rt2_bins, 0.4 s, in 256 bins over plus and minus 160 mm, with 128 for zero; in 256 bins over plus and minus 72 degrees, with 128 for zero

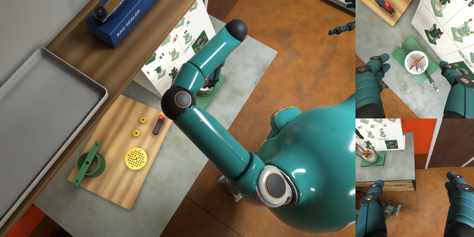R 320 -375 313, 66 25 -71, 35 -94 0, 126, tips 0 -75 146, 12 74 147, -12 74 147. L 485 89 177, 14 30 -94, 91 -41 0, 106, tips 0 62 146, 12 -60 147, -12 -61 147. Base. Camera 159 435 1048, 25 -17 -95, -58 -81 -1

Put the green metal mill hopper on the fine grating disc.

0 128 128 128 128 128 128 0 128 128 128 128 128 128 128 128 128 124 196 135 128 126 107 36 128 128 128 128 128 128 128 128 128 128 128 128
